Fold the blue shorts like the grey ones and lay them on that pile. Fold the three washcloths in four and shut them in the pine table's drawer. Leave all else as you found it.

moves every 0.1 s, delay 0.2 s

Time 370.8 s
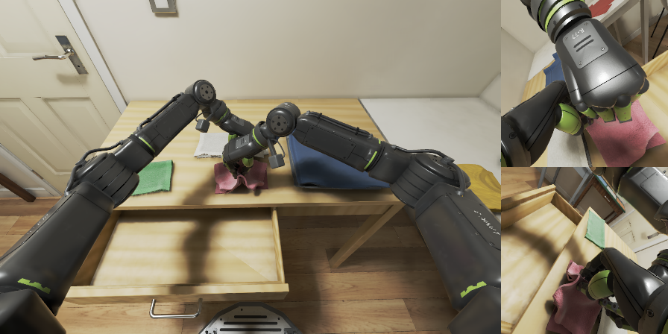C549 R489617348497600507400497501004t514532625i522550626m502551627r487547622l472549609e578577307 L493617367504600493400504501002t515470624i522453625m502453625r487453622l472451610e430579310 E500549

R496468494e498483505 L496468494
R494468492e498482505 L495469492
R494471490e497484504 L494471490e490488501
R493478489 L493477489
R492483488 L493483488
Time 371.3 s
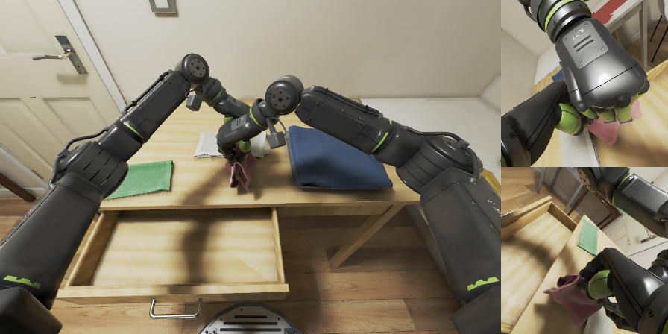C549 R487601345497600507400497501004t514532625i522550626m502551627r487547622l472549609e578568310 L491601365504600493400504501002t515470624i522453625m502453625r487453622l472451610e426573311 E500549

R492491487 L492492487
R492496485 L491496485
R491499482 L490499482
R489499478500499500500 L489499479
R488499475 L488499476500499500500
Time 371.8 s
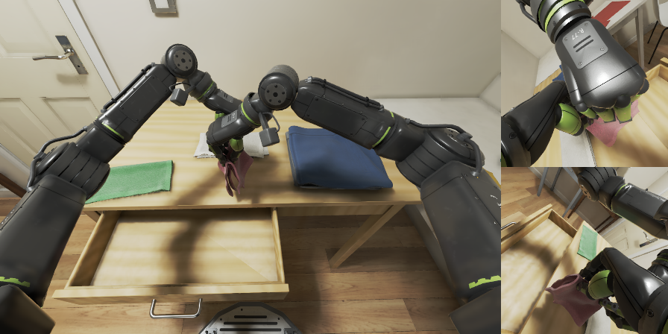C549 R483595338497600507400497501004t514532625i522550626m502551627r487547622l472549609e577565311 L487595358504600494400504501002t515470624i522453625m502453625r487453622l472451610e419572309 E500549

R487499474 L487499474
R486499472 L487499473
R486499472 L486499473499500500500
R487499473 L486499473
R487499474499499500500e490496503 L487499474e479501486
